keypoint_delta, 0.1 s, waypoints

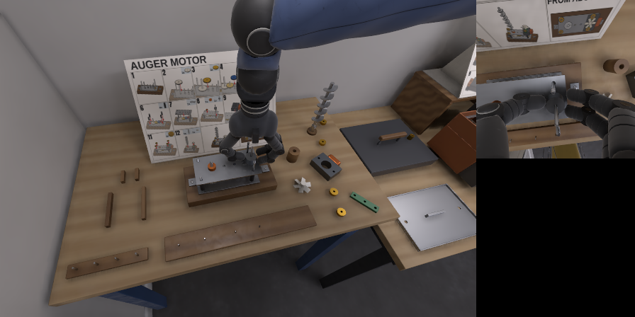R 52 492 372, 3 100 1, 100 -3 7, 31, tips 0 -28 159, 15 26 161, -15 27 160. Base. Camera 588, 3 80 60, 100 -4 0

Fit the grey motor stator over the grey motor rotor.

R501471500494500499503500499t500500500i500500500m500501500 B500500500
